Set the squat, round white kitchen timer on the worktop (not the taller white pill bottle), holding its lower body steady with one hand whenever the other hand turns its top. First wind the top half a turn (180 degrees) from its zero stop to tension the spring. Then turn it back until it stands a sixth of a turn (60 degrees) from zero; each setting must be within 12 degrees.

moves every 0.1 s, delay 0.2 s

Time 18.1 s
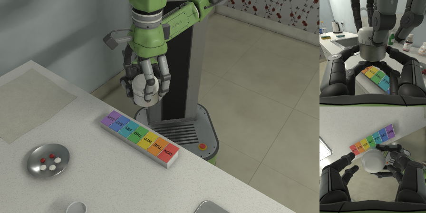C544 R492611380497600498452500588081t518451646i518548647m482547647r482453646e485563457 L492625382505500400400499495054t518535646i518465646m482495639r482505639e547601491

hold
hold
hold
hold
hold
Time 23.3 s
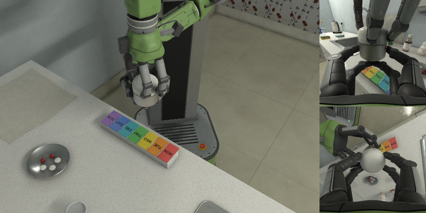C544 R492611380500600504544503410047t519468646i518531646m482531646r482470646e484568452 L492625381504500400400499496054t518535646i518464647m482495639r482505639e546600490

hold
R500497501500493500500
R500498501500484500500e500493500
R500498501499473500500
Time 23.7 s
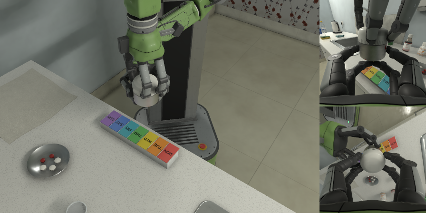C544 R492611380500600503543503410047t519468646i518531646m482531646r482470646e484569452 L492625381504500400400499496054t518535646i518464647m482495639r482505639e546600490

R501498501499463500500
R501497501500456499500 L501499502
R501498501500454499500
R501498501500454499500
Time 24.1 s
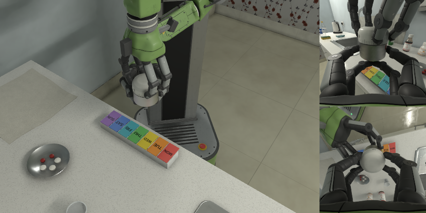C544 R492611380500600503570502429047t519469646i518531646m482531646r482470646e484566453 L492625381505500400400499495055t518535646i518464647m482495639r482505639e546599490

R501498501500454500500e501487500
R501498501500453500500
R501498501500453499500
R501498501500453499500e500497499
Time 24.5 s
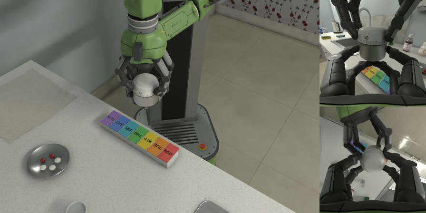C544 R492611379499600504599501486047t519469646i518532646m482531646r482470646e484562453 L492625381505500400400499495055t518535646i518464647m482495639r482505639e546599490

R501498501500454499500
R501498501500455500500e501500499
R501497501500458500500
R501498501500467500500e501503499 Le501500500
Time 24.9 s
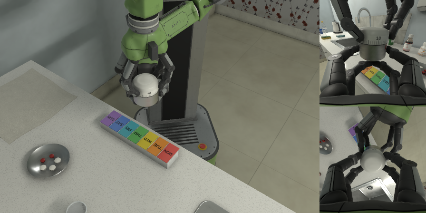C544 R492611379499600504587499549047t519469646i518532646m482531646r482470646e484560453 L492625381505500400400499495055t518535646i518464647m482495639r482505639e546600490

R501497501500477500500
R500498502500488500500
hold
Ri501482496m501484496r501517495
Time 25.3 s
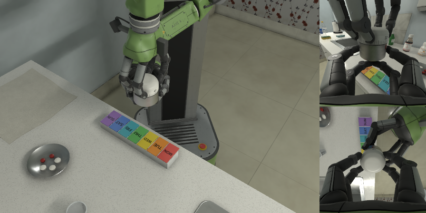C544 R492611379498600503555498583047t519469646i518532646m482531646r482470646e485560453 L492625381505500400400499495055t518535646i518464647m482495639r482505639e546600490

hold
R501498501t499509498i501487497m501488497r501513497
Rt500503499i500495499m500496499r500504499
R501497501t500499500i500500499m500501500r500499500
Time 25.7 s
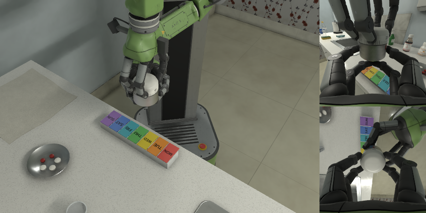C544 R492611380498600503552498585047t519469646i518532646m482531646r482470646e485560454 L492625381505500400400499495055t518535646i518464647m482495639r482505639e546600490

Rt500498500i500501500r500498500
Rt500498500i500501500m500501500r500498500 Li499549478m500516491r500484491
R501497502t500498500i500501500m500501500r500498500
R501497502500498500500t500495500i500505500m500505500r500494500
R501499502500492500500t500489500i500511500m500512500r500488500
